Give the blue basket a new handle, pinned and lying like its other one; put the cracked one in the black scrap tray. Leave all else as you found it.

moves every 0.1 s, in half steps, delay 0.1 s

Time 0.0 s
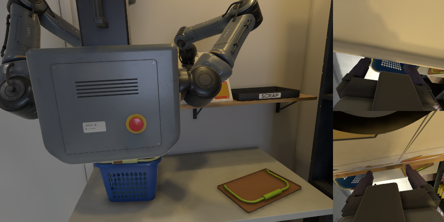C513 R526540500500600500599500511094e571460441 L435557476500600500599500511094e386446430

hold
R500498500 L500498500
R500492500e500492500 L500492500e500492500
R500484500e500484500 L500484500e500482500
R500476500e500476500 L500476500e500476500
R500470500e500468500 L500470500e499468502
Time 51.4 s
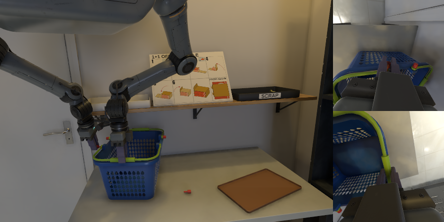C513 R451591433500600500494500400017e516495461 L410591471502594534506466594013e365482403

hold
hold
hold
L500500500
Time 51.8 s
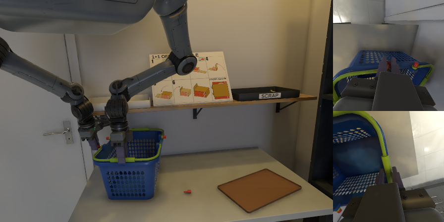C513 R451591433500600500494500400029e516495461 L410591470502594534506466594013e366482403

R500500500
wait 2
R500482500
R502464501
R508452502
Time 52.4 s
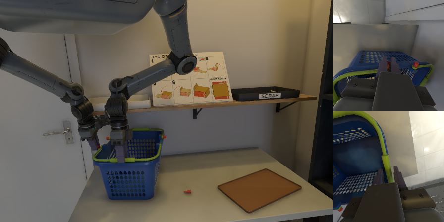C513 R451588433500600500494500400031e516495461 L410591470502594534506466594013e366482403

R519450502
R539462507
R558480512500498500500
R581492516
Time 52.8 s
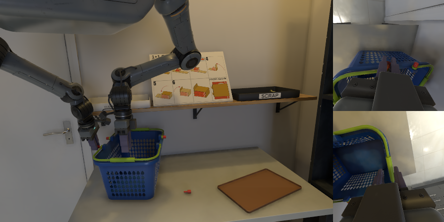C513 R455580434500600500494500400031e521490463 L410591470502594534506466594013e366482403

R600498518
R606500519
R606500519500498500500
R606502519
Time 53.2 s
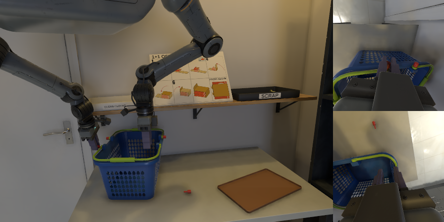C513 R479579439500600500495500400031e542479461 L410591470502594534506466594013e366482403

R606504519
R603514520500498500500
R599526520
R589546518
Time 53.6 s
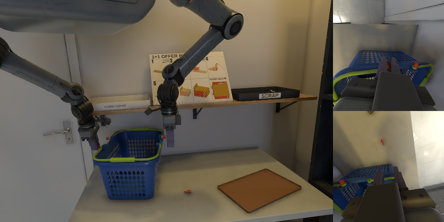C513 R502581444500600500496500400031e559463454 L410591470502594534506466594013e366482403

R579564515500498500500
R561580511
R544592510500498500500
R525600503
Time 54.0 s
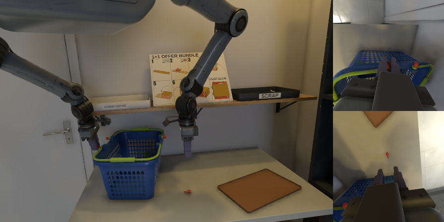C513 R518597447501600500497500400031e562462451 L410591470502594534506466594013e366482403

R513604501502498501500
R502604501
R500598500500498500500e449576496
R500574500
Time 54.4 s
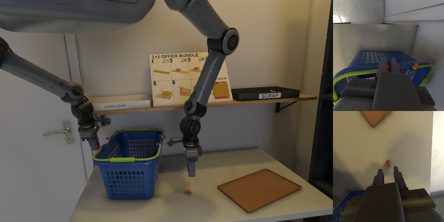C513 R521620447500600500499500400031e554479450 L410591470502594534506466594013e366482403

R499546502
R501522498
hold
hold
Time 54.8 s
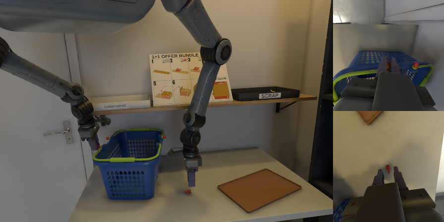C513 R521629447500600500499500400031e547488449 L410591470502594534506466594013e366482403

hold
hold
R501512503
R500526504
R496542503
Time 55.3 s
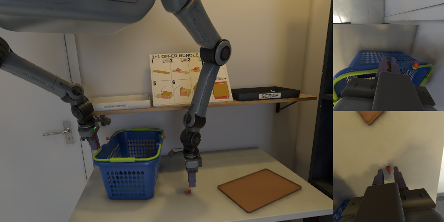C513 R521631448500600500499500400031e547489448 L410591470502594534506466594013e366482403

R498552504
R499542502
R500526500
R502512501
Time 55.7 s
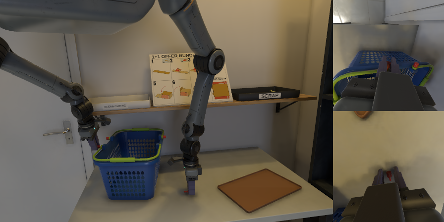C513 R520641448500600500499500400031e540497446 L410591470502594534506466594013e366482403

hold
hold
R500500500500500500470
hold
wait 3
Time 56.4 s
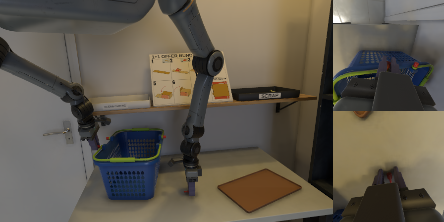C513 R520642448500600500499500400024e539498445 L410591470502594534506466594013e366482403

hold
hold
hold
R500484500502500501500
R501466503504500500500
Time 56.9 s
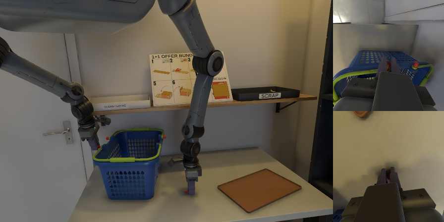C513 R520641448500600500499500400014e539498445 L410591470502594534506466594013e366482403

R504440506510502498500
R500416504512502499500
R497404505513502500500
R491402509515502501500
